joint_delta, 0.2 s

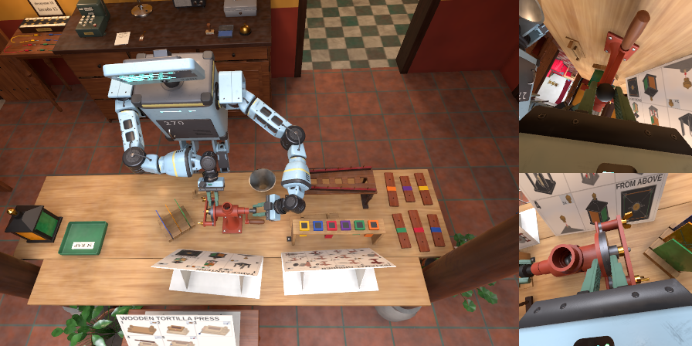R joints 97 -11 -93 85 -134 92 96, 467 150 204, 58 0 -81, 0 -100 0, 19. L joints 72 57 -63 66 131 -87 -84, 491 342 170, -11 -83 -55, 98 0 -20, 31. Torso joints 480. Base. Camera 1059 431 1454, -51 -5 -86, -1 100 -5

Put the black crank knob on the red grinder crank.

R501500500501500500501481 L467532524557496566450470 B500500500
